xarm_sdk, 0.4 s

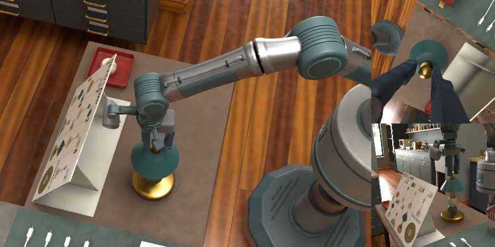R 528 488 1032, -1 0 -100, 81 59 -1, 37. Base. Camera 187 976 2241, 22 -43 -88, -81 -58 8
arm.set_servo_cartesian([528.0, 488.3, 1032.1, -179.3, -0.2, 125.9])
arm.set_gripper_position(348)
base.move(0.0, 0.0, 0.0)

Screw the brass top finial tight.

arm.set_servo_cartesian([515.5, 494.7, 1031.8, -180.0, -0.5, 180.5])
base.move(0.0, -0.1, 0.0)
